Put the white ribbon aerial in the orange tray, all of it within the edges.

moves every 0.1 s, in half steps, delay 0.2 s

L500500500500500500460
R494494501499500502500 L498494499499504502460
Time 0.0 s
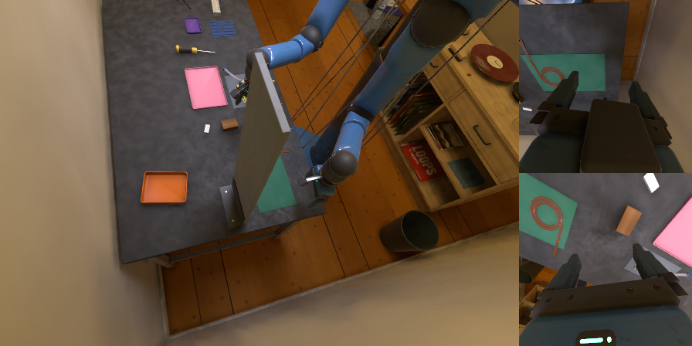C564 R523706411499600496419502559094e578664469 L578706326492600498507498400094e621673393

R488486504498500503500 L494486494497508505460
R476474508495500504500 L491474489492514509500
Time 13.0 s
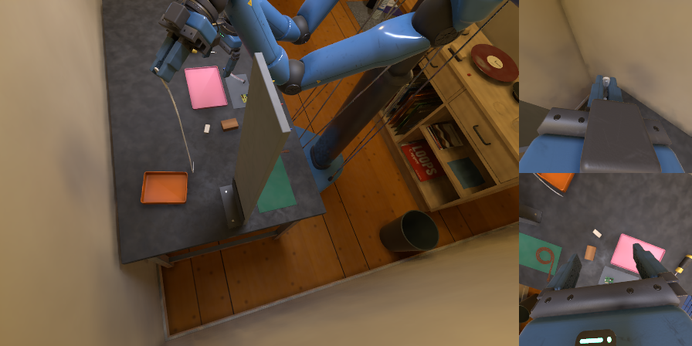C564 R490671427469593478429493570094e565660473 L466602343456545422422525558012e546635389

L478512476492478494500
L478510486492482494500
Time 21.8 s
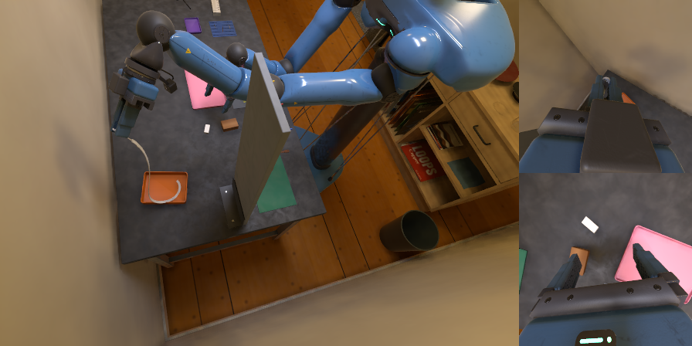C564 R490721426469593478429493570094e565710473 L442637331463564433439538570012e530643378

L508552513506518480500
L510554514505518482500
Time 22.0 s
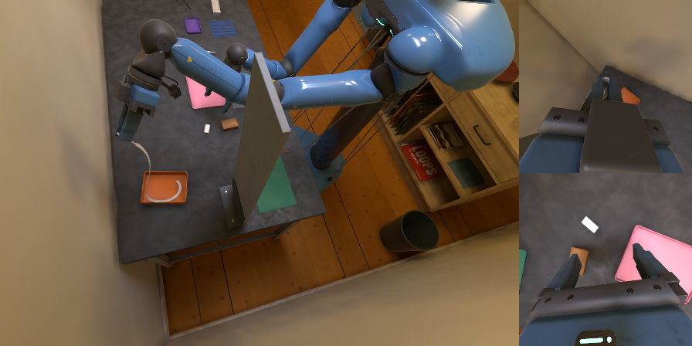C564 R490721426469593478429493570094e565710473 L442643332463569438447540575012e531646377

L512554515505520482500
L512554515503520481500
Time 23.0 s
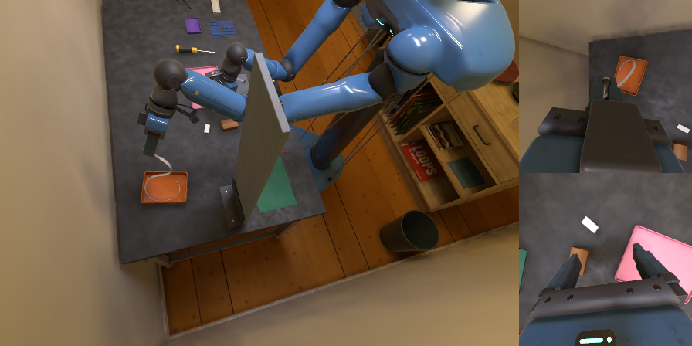C564 R490721426469593478429493570094e565710473 L449674339468583455495546589012e536665376

L508556506497524486500
L505554503496524488500
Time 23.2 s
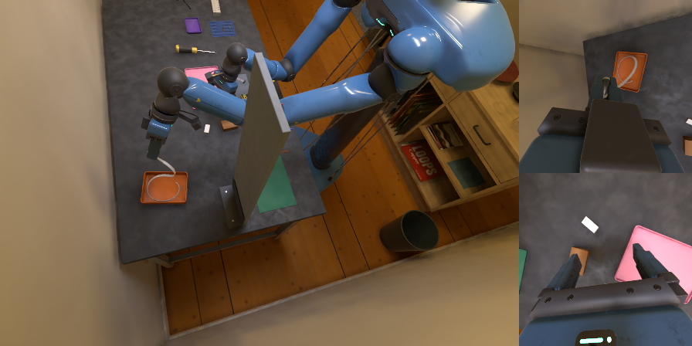C564 R490721426469593478429493570094e565710473 L450680340468585457506547588012e538669376

L504556501495524489500
L503554499494524491500
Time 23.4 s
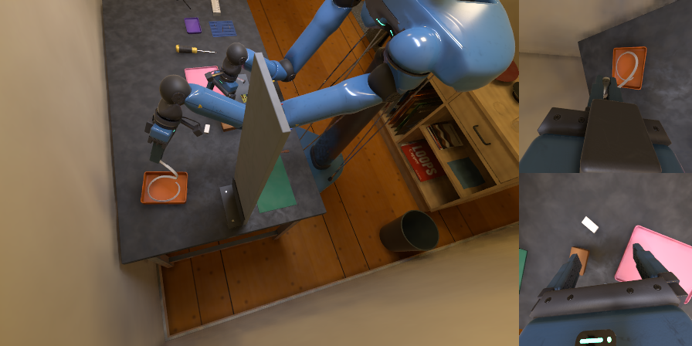C564 R490721426469593478429493570094e565710473 L451686340469586459516547587012e539672376

L500554500493526493500
L496554499493526493500
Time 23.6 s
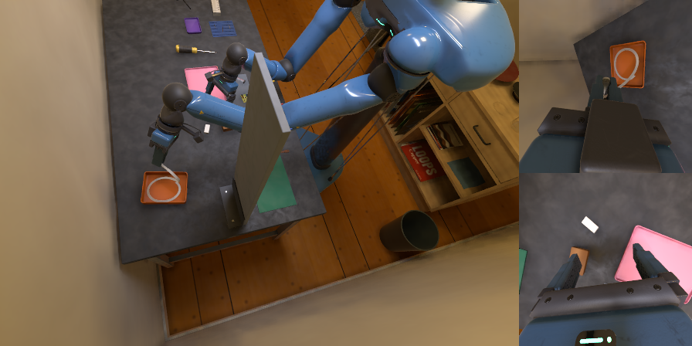C564 R490721426469593478429493570094e565710473 L451693340468586460526549583012e541676376

L494552498493526493500
L491552499493526493500
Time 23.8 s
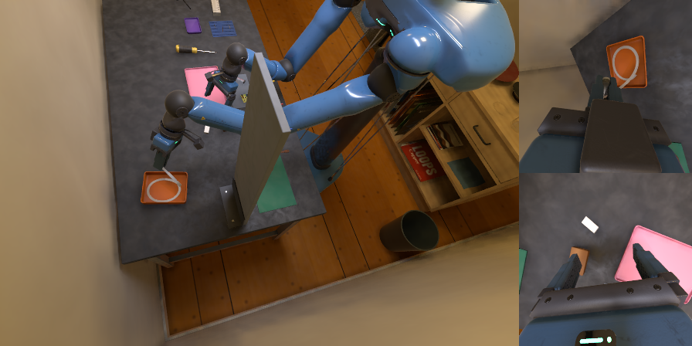C564 R490721426469593478429493570094e565710473 L450699340467586461536550579012e543679376

L488552499493526493500
L484552502494528494500
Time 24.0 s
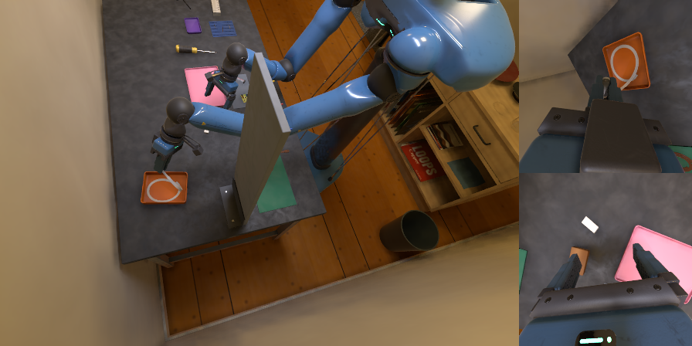C564 R490721426469593478429493570094e565710473 L449704340465586462545551573012e544680376

L482550502493528496500
L482548502493528496500
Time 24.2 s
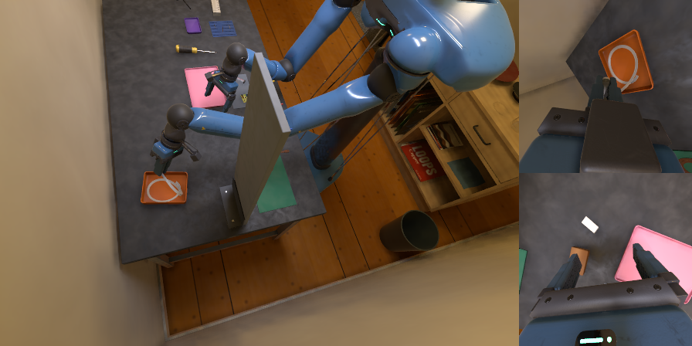C564 R490721426469593478429493570094e565710473 L448710340464586464554551567012e545681375

L481548504493530496500
L479548503492530497500
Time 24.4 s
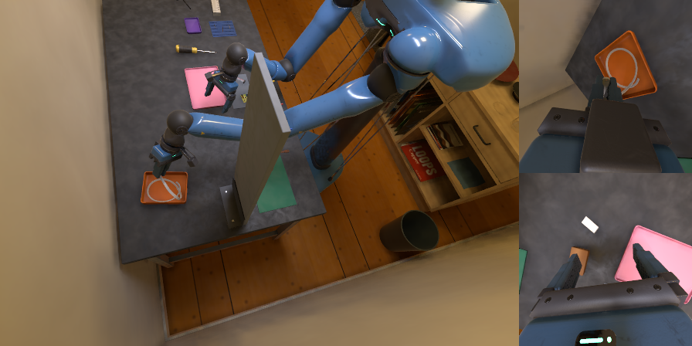C564 R490721426469593478429493570094e565710473 L445716340462585465562552559012e545682375

L479548503492530497500
L481548504494530498500
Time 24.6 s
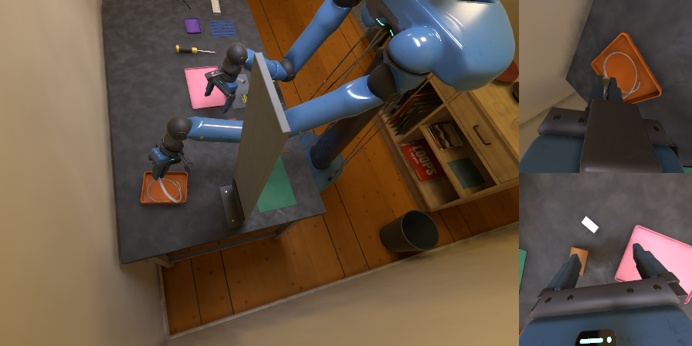C564 R490721426469593478429493570094e565710473 L443721340459585467569553550012e545682375

L482544505494530498500
L485540504496528499500
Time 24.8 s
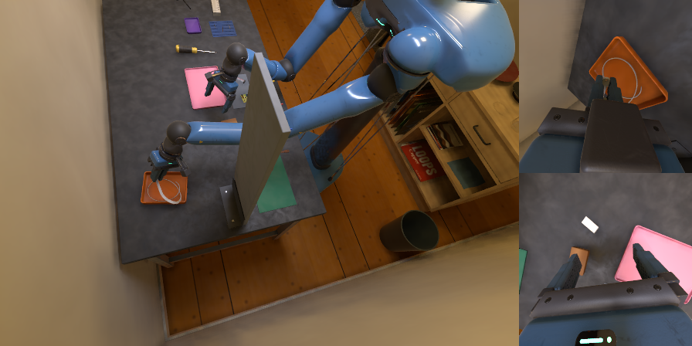C564 R490721426469593478429493570094e565710473 L441727341456585470575553541012e545681374

L489534502496524499500
L492530502497522501500
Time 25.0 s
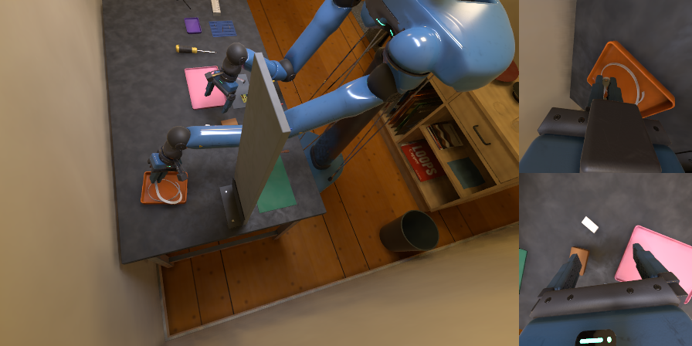C564 R490721426469593478429493570094e565710473 L439732341454585473579553531012e544680374

L494524501497518501500
L497520501497514501500
